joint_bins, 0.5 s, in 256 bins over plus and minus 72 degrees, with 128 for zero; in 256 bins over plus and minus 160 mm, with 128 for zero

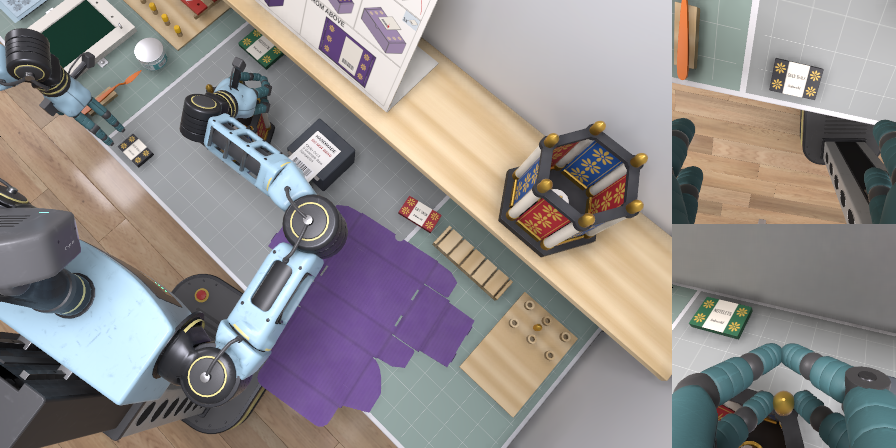R joints 100 8 -99 92 -131 76 -3, 581 65 187, 76 7 -64, 9 -100 0, 0, tips 19 -8 131, 19 5 131, -19 14 131, -19 -14 131. L joints 14 91 5 133 -76 103 -45, 326 323 189, 0 0 -100, 0 -100 0, 112, tips 19 66 131, 19 -66 131, -19 -66 131, -19 66 131. Torso joints 634. Base. Camera 173 -390 1154, 24 15 -96, 54 -84 0

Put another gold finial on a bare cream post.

128 128 128 128 128 128 128 0 128 128 128 128 128 128 128 128 128 128 128 128 128 128 128 128 128 128 128 255 128 128 128 128 128 128 128 128 128 128 128 128 128 128 128 128
